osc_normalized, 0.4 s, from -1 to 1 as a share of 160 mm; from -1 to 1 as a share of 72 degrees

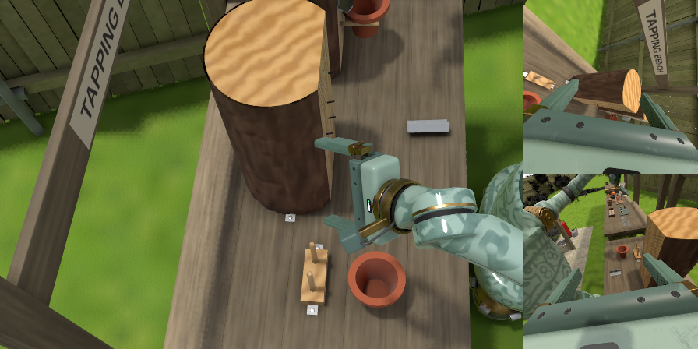R 464 -96 533, -17 91 -37, 98 20 5, 110. L 507 476 549, 78 -34 -53, 22 -64 74, 110. Base. Camera 370 871 1384, 25 -41 -88, -95 -27 -14

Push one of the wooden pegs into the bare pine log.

[0.000, 0.000, 0.000, 0.000, 0.000, 0.000, -1.00, 0.202, 0.181, -0.558, -0.395, 0.023, 0.182, -1.00, 0.000, 0.000, 0.000]
